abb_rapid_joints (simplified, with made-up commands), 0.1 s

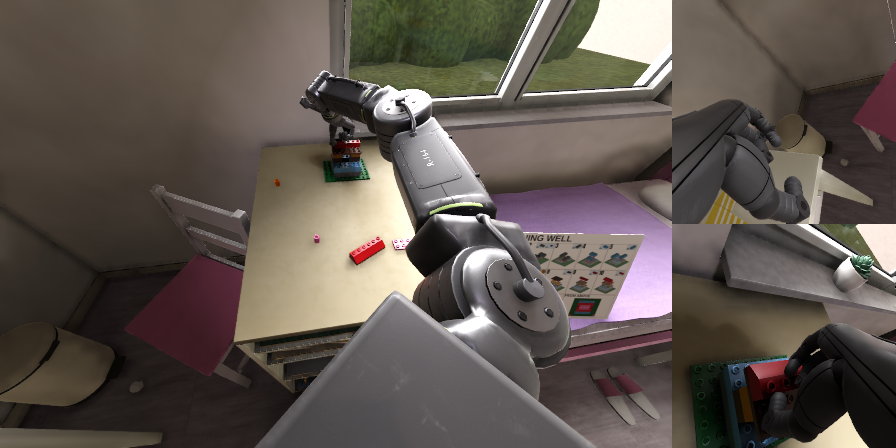R joints 102 47 -117 41 77 -78 82, 602 -565 917, 0 8 -100, 8 -99 -8, 10, tips 14 23 90, 15 54 88, 6 37 62, -8 33 56, -18 33 50. L joints -46 101 56 112 78 -66 41, 500 379 988, 0 -1 -100, -100 -10 0, 22, tips 14 -16 90, 13 -63 92, 5 -37 63, -8 -34 55, -18 -33 50. Torso joints 625. Base. Head -45 48. Camera 106 -53 1295, 48 -48 -74, -71 -71 0
T_ROB_R: MoveAbsJ [101.7,46.6,-116.9,40.8,77.0,-77.8,81.9], v10, fine, tool0;
T_ROB_R: g_MoveTo 10.2;
T_ROB_R: Set_thumb [14.1,22.7,89.6];
T_ROB_R: Set_index [15.2,54.0,87.7];
T_ROB_R: Set_middle [5.7,37.0,62.1];
T_ROB_R: Set_ring [-8.5,33.5,55.7];
T_ROB_R: Set_little [-18.0,32.9,49.8];
T_ROB_L: MoveAbsJ [-46.4,101.0,56.3,112.0,77.8,-66.4,40.6], v10, fine, tool0;
T_ROB_L: g_MoveTo 21.9;
T_ROB_L: Set_thumb [13.6,-15.6,90.3];
T_ROB_L: Set_index [13.4,-63.3,92.0];
T_ROB_L: Set_middle [5.5,-36.8,62.5];
T_ROB_L: Set_ring [-8.3,-33.7,55.2];
T_ROB_L: Set_little [-17.6,-33.2,49.8];
Set_torso [625.0];
Set_base [0.0,0.0,0.0];
Set_head [-45.1,47.5];

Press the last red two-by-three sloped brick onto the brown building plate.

T_ROB_R: MoveAbsJ [99.8,45.7,-116.5,38.8,77.8,-76.9,81.3], v80, fine, tool0;
T_ROB_R: g_MoveTo 11.4;
T_ROB_R: Set_thumb [14.0,22.9,90.2];
T_ROB_R: Set_index [14.1,56.9,93.0];
T_ROB_R: Set_middle [5.7,37.0,62.2];
T_ROB_R: Set_ring [-8.8,34.0,55.0];
T_ROB_R: Set_little [-17.5,33.1,50.1];
T_ROB_L: MoveAbsJ [-46.6,101.7,56.3,111.6,78.0,-66.3,40.8], v30, fine, tool0;
T_ROB_L: g_MoveTo 22.3;
T_ROB_L: Set_thumb [14.3,-15.1,90.0];
T_ROB_L: Set_index [13.0,-63.3,91.9];
T_ROB_L: Set_middle [5.5,-36.9,61.9];
T_ROB_L: Set_ring [-8.3,-33.7,55.1];
T_ROB_L: Set_little [-18.2,-33.2,49.3];
Set_torso [623.9];
Set_base [0.0,0.1,0.0];
